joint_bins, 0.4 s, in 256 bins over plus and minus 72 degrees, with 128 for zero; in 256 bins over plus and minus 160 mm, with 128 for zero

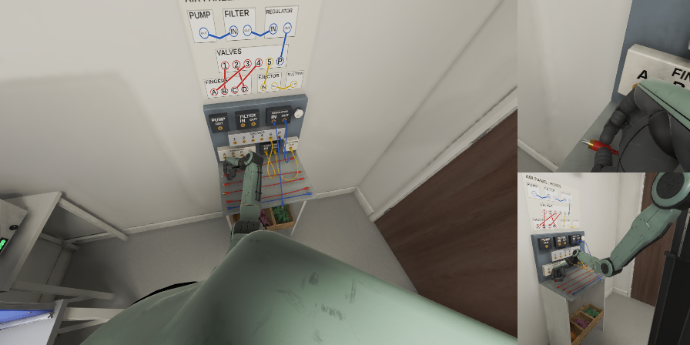R joints 68 32 62 38 -70 -22, 475 -540 830, 31 33 -89, 74 -68 0, 0, tips 22 42 128, 25 66 131, 8 52 81, -13 48 73. Torso joints 652. Base. Head -65 52. Camera 61 -68 1625, 26 -56 -79, -91 -42 0

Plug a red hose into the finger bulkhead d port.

128 127 132 127 125 130 0 128 128 128 128 128 128 128 128 126 128 129 126 128 128 128 128 128 128
